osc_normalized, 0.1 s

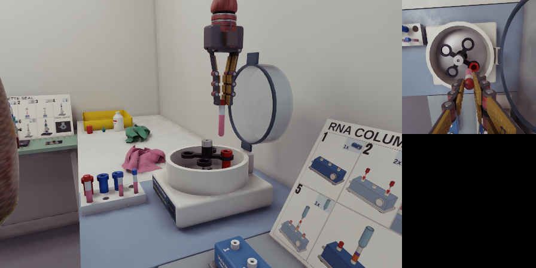R 654 -231 1124, -1 1 -100, 96 -27 -1, 17. Base. Camera 150 -755 1204, 61 75 -24, 77 -63 -1

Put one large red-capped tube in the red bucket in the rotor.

[0.012, -0.008, -0.056, 0.000, 0.000, 0.000, 0.79, 0.000, 0.000, 0.000]
